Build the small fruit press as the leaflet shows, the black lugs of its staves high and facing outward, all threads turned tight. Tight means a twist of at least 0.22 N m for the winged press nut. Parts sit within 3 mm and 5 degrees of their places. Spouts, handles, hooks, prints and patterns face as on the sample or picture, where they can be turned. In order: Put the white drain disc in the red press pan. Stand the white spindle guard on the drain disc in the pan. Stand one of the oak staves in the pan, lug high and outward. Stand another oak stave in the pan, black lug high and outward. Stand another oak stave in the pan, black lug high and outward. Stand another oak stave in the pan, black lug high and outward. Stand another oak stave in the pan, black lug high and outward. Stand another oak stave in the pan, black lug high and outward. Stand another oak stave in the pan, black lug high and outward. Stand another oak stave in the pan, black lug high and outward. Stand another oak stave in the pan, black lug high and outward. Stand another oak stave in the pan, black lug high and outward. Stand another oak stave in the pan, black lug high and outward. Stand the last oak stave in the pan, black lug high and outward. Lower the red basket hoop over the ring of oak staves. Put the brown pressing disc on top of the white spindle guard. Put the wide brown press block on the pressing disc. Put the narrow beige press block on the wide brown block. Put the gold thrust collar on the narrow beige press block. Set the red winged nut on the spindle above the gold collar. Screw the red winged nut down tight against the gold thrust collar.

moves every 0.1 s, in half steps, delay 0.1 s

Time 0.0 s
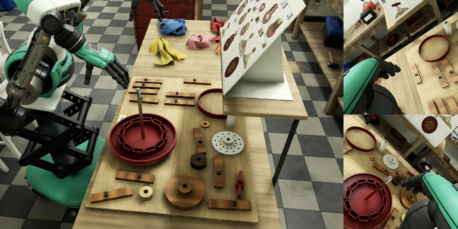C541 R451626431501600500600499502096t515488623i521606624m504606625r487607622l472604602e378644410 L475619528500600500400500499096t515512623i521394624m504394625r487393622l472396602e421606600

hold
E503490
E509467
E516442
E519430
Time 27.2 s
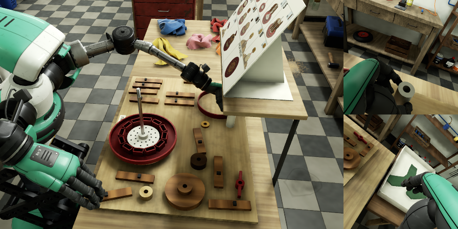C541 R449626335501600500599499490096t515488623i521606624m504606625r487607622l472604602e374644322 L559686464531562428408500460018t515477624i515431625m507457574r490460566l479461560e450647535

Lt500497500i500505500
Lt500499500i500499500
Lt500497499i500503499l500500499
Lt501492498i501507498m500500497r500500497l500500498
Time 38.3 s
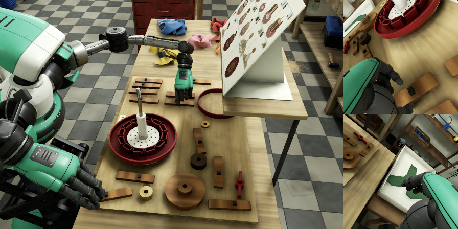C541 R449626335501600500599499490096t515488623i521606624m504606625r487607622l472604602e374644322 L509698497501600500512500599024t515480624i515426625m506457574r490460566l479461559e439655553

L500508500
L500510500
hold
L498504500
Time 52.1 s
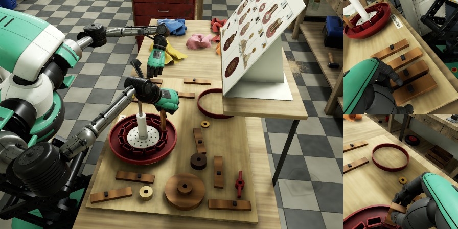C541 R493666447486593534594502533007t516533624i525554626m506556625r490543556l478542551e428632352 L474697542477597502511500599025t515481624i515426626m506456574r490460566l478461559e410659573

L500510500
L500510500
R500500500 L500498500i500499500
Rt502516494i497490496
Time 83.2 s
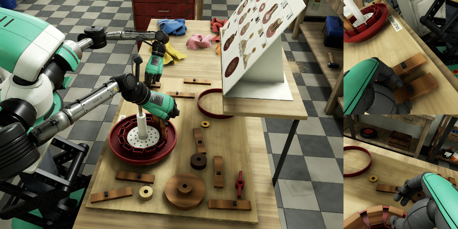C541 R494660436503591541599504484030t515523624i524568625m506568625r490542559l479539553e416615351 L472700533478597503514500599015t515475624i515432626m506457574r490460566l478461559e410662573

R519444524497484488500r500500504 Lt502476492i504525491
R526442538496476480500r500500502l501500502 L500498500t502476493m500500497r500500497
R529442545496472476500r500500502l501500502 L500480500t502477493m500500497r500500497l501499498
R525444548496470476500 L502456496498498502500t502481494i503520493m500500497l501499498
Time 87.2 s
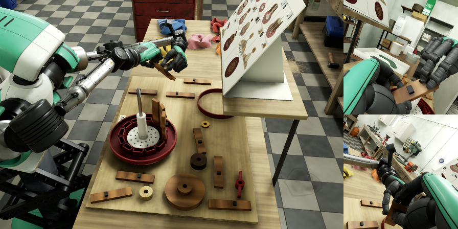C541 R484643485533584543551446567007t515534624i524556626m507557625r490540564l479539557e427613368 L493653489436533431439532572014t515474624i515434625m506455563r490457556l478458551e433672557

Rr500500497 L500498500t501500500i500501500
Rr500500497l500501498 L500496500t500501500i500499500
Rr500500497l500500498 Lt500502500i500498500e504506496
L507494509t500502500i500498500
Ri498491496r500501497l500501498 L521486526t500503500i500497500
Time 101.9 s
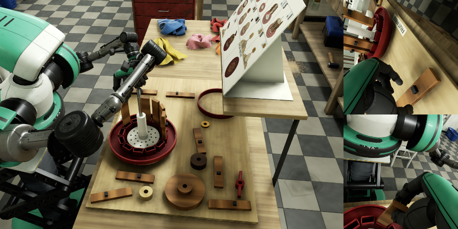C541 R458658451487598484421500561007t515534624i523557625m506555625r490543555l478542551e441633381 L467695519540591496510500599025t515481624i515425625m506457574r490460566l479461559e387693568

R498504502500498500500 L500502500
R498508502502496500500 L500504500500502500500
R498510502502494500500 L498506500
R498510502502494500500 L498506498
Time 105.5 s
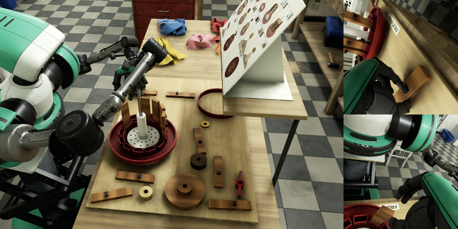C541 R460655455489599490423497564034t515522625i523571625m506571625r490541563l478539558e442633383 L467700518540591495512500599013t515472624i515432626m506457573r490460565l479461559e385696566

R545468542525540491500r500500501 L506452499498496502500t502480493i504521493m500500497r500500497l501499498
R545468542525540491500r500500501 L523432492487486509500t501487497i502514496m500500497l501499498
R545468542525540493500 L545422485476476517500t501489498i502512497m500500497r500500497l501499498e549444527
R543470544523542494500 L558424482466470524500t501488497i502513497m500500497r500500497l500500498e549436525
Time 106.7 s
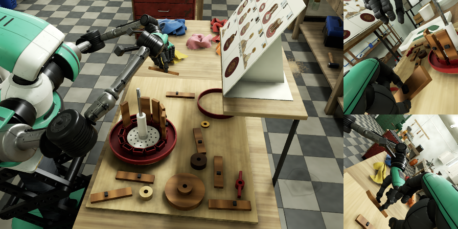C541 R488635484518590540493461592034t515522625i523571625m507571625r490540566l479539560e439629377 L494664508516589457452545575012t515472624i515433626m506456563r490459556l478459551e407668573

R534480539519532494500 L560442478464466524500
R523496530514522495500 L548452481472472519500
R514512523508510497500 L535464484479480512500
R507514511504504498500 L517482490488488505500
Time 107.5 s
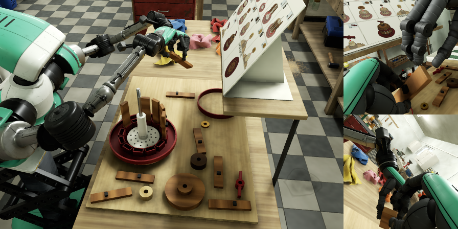C541 R497633494533583546512448585034t515522625i523571625m507571625r490540566l479539560e438625380 L509649502514575436426551543013t515472624i515433626m506455563r490457556l478458551e418670568

R500502500t500504500i501497500m500497500
R504510500502500500500t500506500i501495500m500495500
R506520501t500506500i500495500m500495500
R509526505502500502500t500505500i500495500m500495500
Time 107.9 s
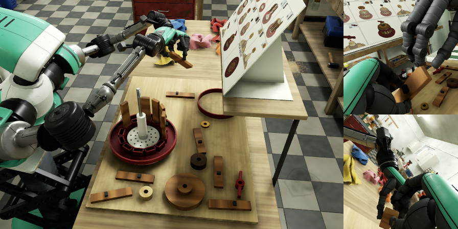C541 R497634494533582546512448584029t515525625i524569625m507569625r490540566l479539560e438625380 L509649502514575436426551543014t515473624i515433626m506455563r490457556l478458550e418670568

R509526511t500505500i500495500m500495500
R509520511502500500500t500505500i500495500m500495500
R505516510t500505500i500494500m500494500
R502508504t500505500i500494500m500494500
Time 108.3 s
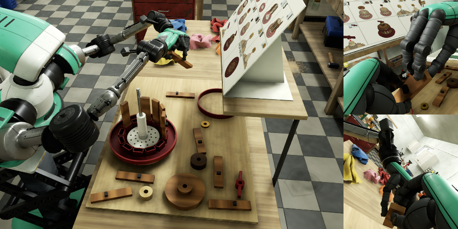C541 R499639496532582547513447584017t515531625i524563626m507562626r490540566l479539560e440629381 L509649502514575436426551543014t515473624i515433626m506455563r490457556l478458550e418670568

Rt500505500i500494500m500494500
Rt500501500i500494500m500499500
Rt500505498i499498499m500498498
Rt501512496i499496498m499495497r500500498l500500498
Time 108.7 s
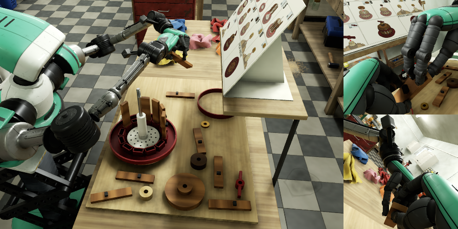C541 R499640496533582548513446583009t515533625i524557626m507558626r490540566l479539560e440629382 L509649502514575436426551543014t515473624i515433626m506455563r490457556l478458550e418670568

Rt501518494i498494497m499493497r500500497l500500497
Ri498492497m499492497l501500497
Rr500500497l501501497
Rr500500497 Lt500491498i501509498
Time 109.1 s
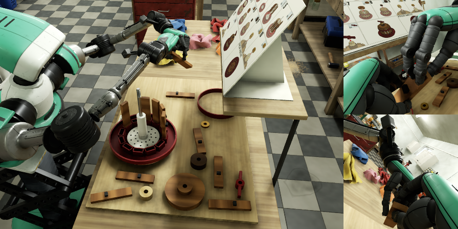C541 R499640496533582548513446583007t515535624i524557626m506558625r490540563l479539557e440629382 L509649502514575436426551543014t515473624i515433626m506455563r490457556l478458550e418670568

Rt502516494l500500498 Lt500497499i500503499
Rr500500497l500500498 L498496500t500501500i500499500
Lt500501500i500499500
Rr500501497l500501498 L500496502t500502500i500498500
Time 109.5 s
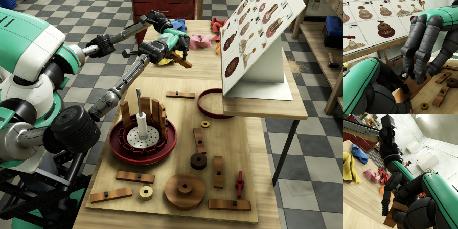C541 R499640496533582548513446583007t515535624i523557626m506558625r490540560l479540555e440629382 L509649502514575436426551543015t515474624i515431626m506455563r490457556l478458550e418670568

L500484518t500502500i500498500
R496500498498500500500 L500476534502504500500t500506500i500495500m500501502r500501501l500501501
R480500486493492507500m500492496r500501498l500501498e495496490 L502494538512516497500t500506500m500501505r500501502l501503503
R463500472485484514500 L505526528523532494500m500500506r500502506l500501504
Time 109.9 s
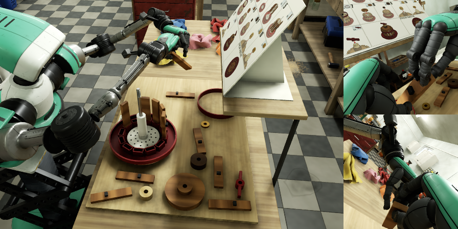C541 R499640496532582547513447584007t515535624i523557626m506557626r490541558l478541553e440629382 L509646506514576436426551544019t515477625i515429626m506455563r490457556l478459551e419670568

R445500453478476520500 L509554513531542491500t500502500m500500506r500501504l501501503
R430504443472468525500t501516495r499501499 L510568503533546491500m500500506l501500506
R418502442471466527500e495494486 L508574497535546490500m500501504r501502503
R412498443469466527500e491484491 L506572497535546490500m500501503r501502503
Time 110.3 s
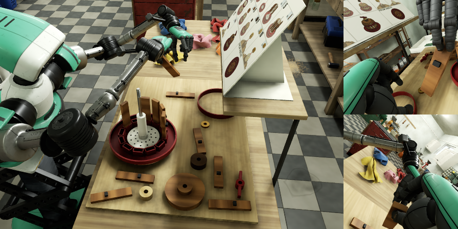C541 R488641487515591539505460592007t515535624i523557626m507557625r490542556l478541551e439629378 L510656510503586450444543571025t515481625i515425626m506456570r490459561l478461555e428671562

R408496445469466527500e494486497 L506572499535546488500m500500502r500501503l500500502
R414502443469464529500e498494502 L506574499535546488500
R439518438467462532500e510514515 L508576497535546490500r500499501
R467532433465462532500e517524526 L508574497533546491500r500499501
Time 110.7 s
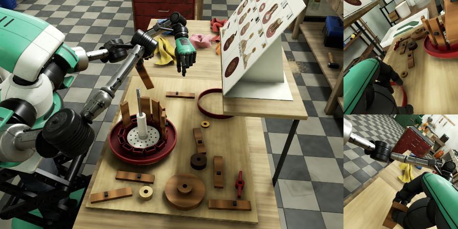C541 R469642475490598519488480597007t515535624i523557626m507557625r490542556l478542551e438627376 L511672511497596473474526593025t515481625i515425626m506457574r490461564l479461559e437670554

R493552434467464530500 L506574497533544491500r500499501
R510560439471468527500 L504574498529540491500r500500501
R512558461480478518500 L504560498519526494500
R504550481489490509500 L500552500510512497500r500500501
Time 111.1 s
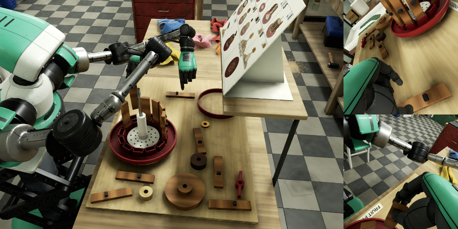C541 R465651460469595492466497594007t515535624i523557626m507557625r490542556l478542551e441633382 L513688511499600496506504600025t515481625i515425626m506456574r490460565l478461560e442670547

R499530494 L498528500
R498512498498498500500 L498510500
hold
hold
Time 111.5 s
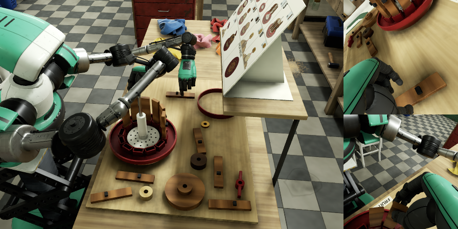C541 R466658458465593486462500592007t515535624i523557626m507557625r490542556l478542551e443636383 L513695511500600500511500599025t515481625i515425626m506456574r490460566l479461560e442672547

hold
R498502500504502498500 L500502502
R498506500506502497500 L498504502
R500510500506500497500 L498506502
R500512500 L500506500
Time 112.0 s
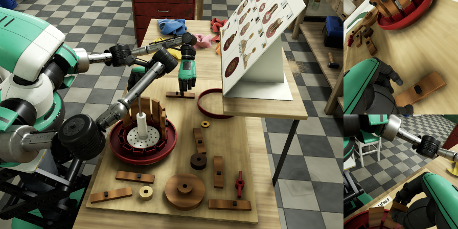C541 R466658458466593488462498592007t515535624i523557626m507557625r490542556l478542551e442637381 L513696511500600500511500599025t515481625i515425626m506456574r490460566l479461560e442672547

R498512500 L500506502
R498510500 L500506500
R500510500e498498496 L500506500
R500510500 L500506500
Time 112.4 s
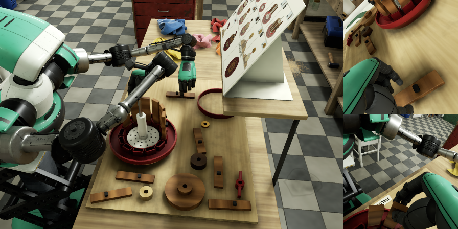C541 R466661458467594489462497592007t515535624i523557626m507557625r490542556l478542551e443639380 L513697512500600500511500599025t515481625i515425626m506456574r490460566l479461560e442672547

R500510500 L498506500
R500512500 L498508500
R500510500 L500506500
R498510500 L500506500
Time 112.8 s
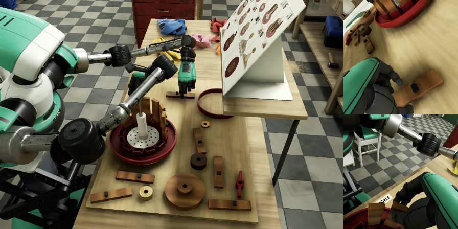C541 R466663458467594489462497592007t515535624i523557626m507557625r490542556l478542551e443639380 L513699512500600500511500599025t515481625i515425626m506456574r490460566l479461560e441673547

R498510500 L500506500
R498510500 L498506500
R500506500 L498506500
L500506500
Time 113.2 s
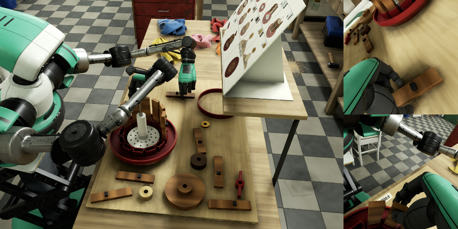C541 R466666458467594489462497592007t515535624i523557626m507557625r490542556l478542551e443640379 L513700512500600500511500599025t515481625i515425626m506456574r490460566l479461560e441673547

L500504500
hold
hold
Rt500508498i500496499m499496499 Lt500494500i500506500
Rt499500500i500499500m500499500 L500502500
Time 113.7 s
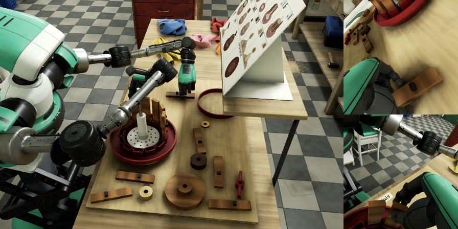C541 R466666458467594489462497592007t515535624i523557626m507557625r490542556l478542551e443640379 L513700512500600500511500599025t515481625i515426626m506456574r490460566l479461560e441674547

Rt500499500i500501500m500501500 Li500507500
R500500500t500499500i499502500m500502500 Lt500495500i501508500
R500494500t500499500i500503500m500503500 Lt500495500i501509499
R500486500t500498500i500503500m500503500 Li501510499
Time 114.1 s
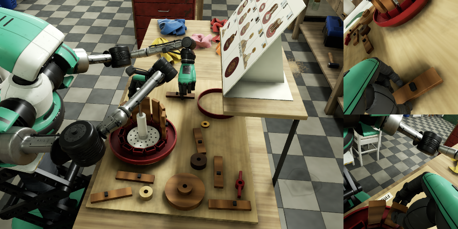C541 R466666458467594489462497592011t515533625i523559626m507559626r490542556l478542551e443640379 L513700511500600500511500599018t515475625i515428626m506456574r490460566l479461560e441674547

R500472502t500492500i500508500m500508500r500500503l500499503 Lt500495500i501510499
R500462502500502500500t500490500i500511500m500511500r500499503 Lt500492498i501512497r500500499l500500499
R504456500500508498500r500498507l501498506 Lt501484495i502520494m500500497r500500497l501500497
R512454495502514498500r500500504e491470493 Lt502477492i504526491
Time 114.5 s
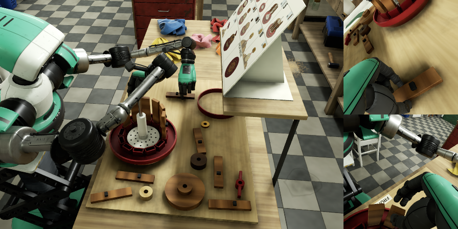C541 R466661458467594489462497592025t515527625i523566626m506567626r490542558l478541553e443638380 L513700511500600500511500599013t515473625i515431627m506456574r490460566l478461560e441674547

R519458492504526496500r500500503l500500503e488472477 L500504502t502477492m500500497r500500497
R527464489503538494500r500500502l500500502 L500500502t502477492i504526491m500500497r500500497l501500497
R531470489503542494500r500500502 L500480502m500500497r500500497
R531470487503544494500r500500502l501499502 L499460494498498504500m500500497r500500497
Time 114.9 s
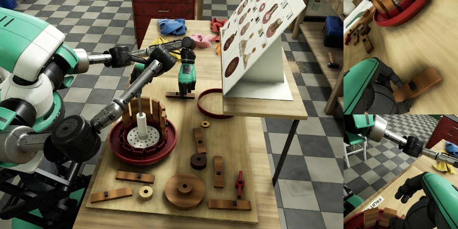C541 R469653457469595496479497598034t515523625i523571626m506572626r490541563l478540557e440633376 L513700511500600500511500599012t515471624i515433626m506456570r490460562l479461556e441674547

R529470487503544494500r500500502l501500501 L494454464492494515500m500500497r500500497l500500498e518480482
R529468487503544494500l501500501 L489464435483490528500
R529470487503544494500r500499501 L487478413478486538500m500500497r500499498l500499498
R531472487503544494500e472476465 L488490403475482545500
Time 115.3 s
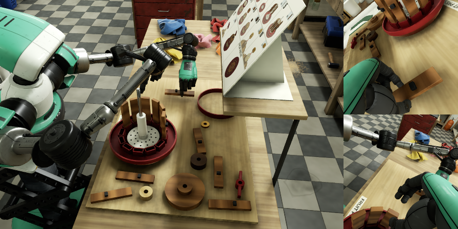C541 R476646455473596508510495599034t515522625i523571626m506572626r490541565l479539559e436630369 L511693505490599494507507600012t515472624i515433626m506456566r491460559l479461553e444671544

R531472489503544494500 L486486403475482549500
R529468489503544492500 L486474409477484549500m500499498r499499499l500499499
R527468489503544492500 L487460415479486550500
R527468489505544493500 L488450419481488550500
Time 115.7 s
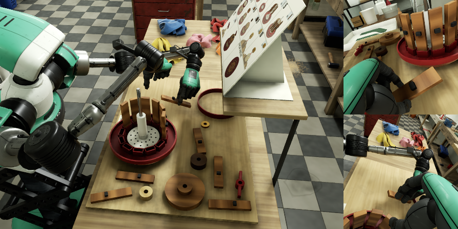C541 R483640453482597517540491591034t515522625i523571626m506572626r490540566l479539560e431625363 L508689484460588474490524597012t515472624i514433626m507456564r491459558l479460552e449674533

R527472489503544494500e472470485 L490442423483488552500r500499499l500499499
R529470489503544494500e471464491 L492438426485490554500
R527470489503542492500 L493434432487492554500
R527470489503542492500 L495430436489494553500r500499499
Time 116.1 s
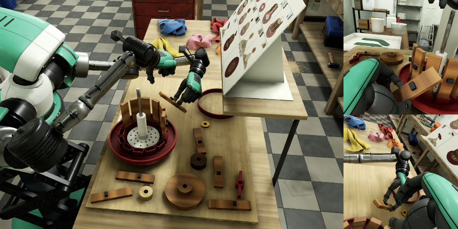C541 R489634451493597524566486574034t515522625i523571626m506572626r490540566l479539560e426619360 L505677467433563461472528592013t515472624i514433626m507455563r490458556l478458551e453673523

R525474491503540494500 L498430442491494551500
R521478494504534496500 L499436448493496549500
R514498501502522496500 L500448460494496541500
R507516505500512498500 L499462470495498529500e503496490
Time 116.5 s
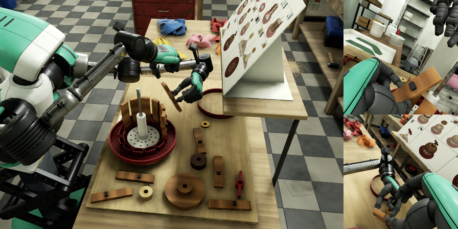C541 R495629449504596527583481552034t515522625i523571626m506572626r490540566l479539560e422613360 L503661455417532455460521589013t515472624i514433626m507455563r490457556l478458551e455671514

R503518506 L500480484498498516500
hold
R500500500
hold
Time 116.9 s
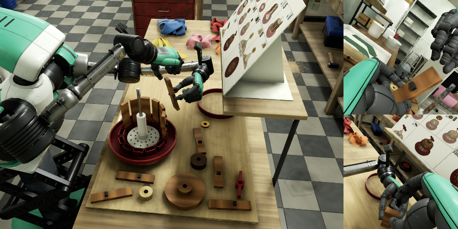C541 R496631450507596527586481548034t515522625i523571626m506572626r490540566l479539560e421613360 L503656451414519453456517588013t515472624i514433626m507455563r490457556l478458551e456670513

hold
hold
R498512498502502498500t500507500i500493500m500494500e493498493
R500526498504502496500e491500487
R500532500i500493499m500494499
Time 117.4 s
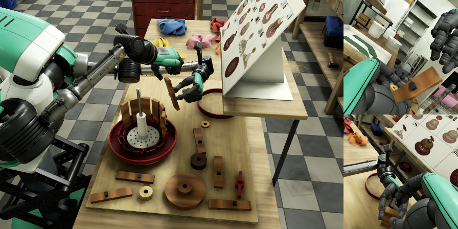C541 R496632450507596527586480547032t515524625i523570626m506571626r490540566l479539560e421612360 L503656451414519453456517588013t515472624i514433626m507455563r490457556l478458551e455670513

R500530504t500506499i500493499m500494499
R501524506t500505500i500494500m500494500
R501518506t500505500
R500510504t500504500i500495500m500495500 L498498500
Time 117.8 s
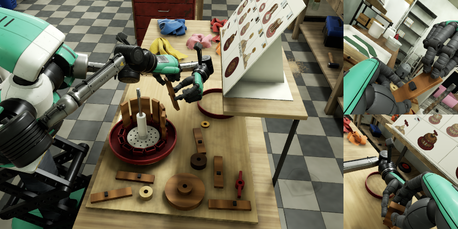C541 R497638450509595528586478547015t515532624i524561625m506562625r490540566l479539560e421614358 L503656451414519453456517588013t515472624i514433626m507455563r490457556l478458551e455670513

Rt500505500i500494500m500494500
Rt500501500i500499500m500494500
Rt500504499i500498499m500499499
Rt501512496i499496498m499497498r500500498l500500499
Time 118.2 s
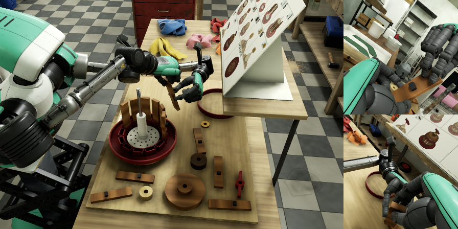C541 R497639451509595529586478547009t515533625i524557626m507557626r490540566l479539560e421614358 L503656451414520453456517588013t515472624i514433626m507455563r490457556l478458551e455670513

Rt502518494i499493497m499495496r500500497l500500497
Rt502518494i498492497m499493496l501500497
Ri498490497m500492496r500500497
Rr500500497l501501498 Lt501482495i503519494
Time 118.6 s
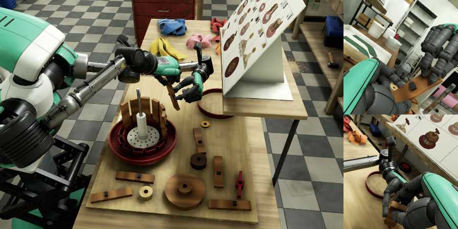C541 R497639451509595528586478547007t515535625i524557626m506558625r490540563l479539557e421614358 L503656451414519453456517588012t515472624i514433626m507455563r490457556l478458551e455670513

Rl501500498 Lt500494499i501507499
Rt501517494r500500497l500500498 L500496500t500501500i500499500
Rl500500498 Lt500501500i500499500
L500498502t500502500i500498500
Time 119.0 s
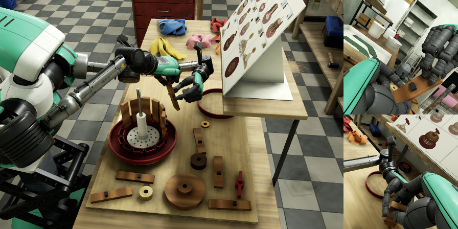C541 R497639451509595528586478547007t515535625i524557626m507558625r490540560l479539554e421614358 L503656451414519453456517588015t514473625i514431626m507455563r490457556l478458551e455670513

Rr500501498l500501498 L511496507i500498500
L521494512t501505500i501495500m500500502r500501501l500501501
L528494513t501507500i501495499m500501505r500503503
R498498496t502517494r500501498l500501499 L525496511500498498500m500502507r500502506l501502505
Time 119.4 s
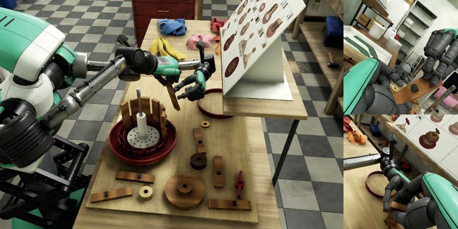C541 R497640451509595528586478547007t515535625i524557626m507558625r490541558l478540552e421614358 L506655453414519453456517588020t515477625i515427626m506455564r490458556l478459551e456666510

R499498488500502500500 L514500501504490498500t500503500i500499500m500501507r500501504l500501504
R500500480500504500500 L503504492506484497500m500500506r500500503l501502504
R500502480r500502499l500501499 L497510490506482497500i500501500r500499504l501502503
R500500478498504500500 L497506488506480497500l501501503
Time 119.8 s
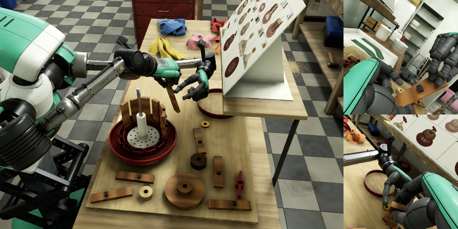C541 R497640448509595528587478545007t515535625i524557626m507558625r490541556l478541551e420614357 L509655452418522447450516585025t515481625i515425626m507457572r490460561l479461556e457664510

R499500468498506500500 L502512478510480495500m500500501r500499503
R500504438498514502500e473502469 L518526456525478489500r500500502
R497508414501522506500e459502458 L533542432541474484500l500500501
R491508412505536510500 L542548419548472483500
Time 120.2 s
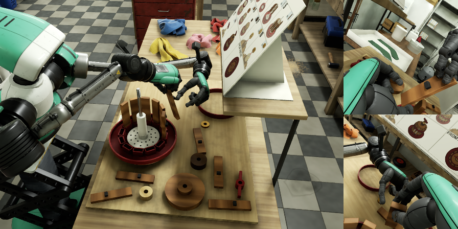C541 R497641438510596527590480539007t515535625i524557626m507558625r490543556l478542551e417615353 L512660445428534439438508578025t515481625i515426625m507457574r490459565l479461558e455671516

R483510431509548511500 L546552417550472481500l500499501
R479510454511554513500e474500479 L546552421550470481500
R479510470512554515500e484502486 L544552423548466481500
R479512476514556515500e495504492 L544550425542462480500
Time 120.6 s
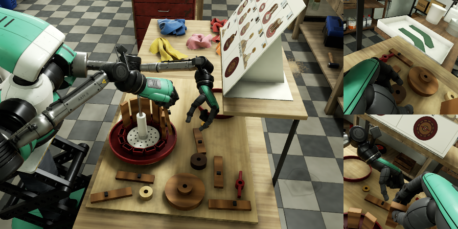C541 R494643425512595530599486506007t515535625i524557626m507558625r490543556l478542551e409615345 L522672429446563444424492564025t515481625i515426625m507456574r490459566l479461559e457664509

R480514480511556513500e496496500 L545550427538458478500
R481520492511556511500e509496509 L543548431534454476500
R485524508509556509500e521490524 L539548434532452475500
R488532523507556507500e528478541 L538548436530454477500
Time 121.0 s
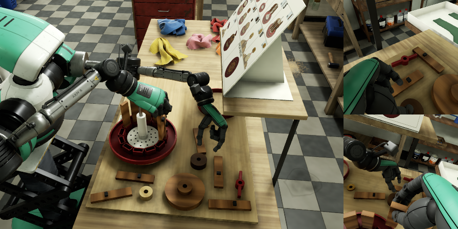C541 R490646422517593533594496465007t515535625i524557626m507558625r490543556l478542551e408615345 L532683414473583451407491536025t515481625i515426625m507456574r490459566l479461560e457660500

R491540529503550506500t503517494e529474551 L536548442526458479500
R494546523500532504500e524484538 L528544461516472484500e487484435
R497546510500514502500e516500516 L518542480507486491500e490492463
R498528502 L510524495
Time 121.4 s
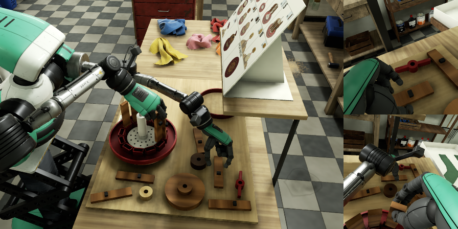C541 R489655426523593530580500440007t515535625i524557626m507558625r490543556l478542551e414611353 L539693404494591460401499512025t515481625i515426625m507456574r490459566l479461560e455657486

L502510500
hold
hold
hold
hold
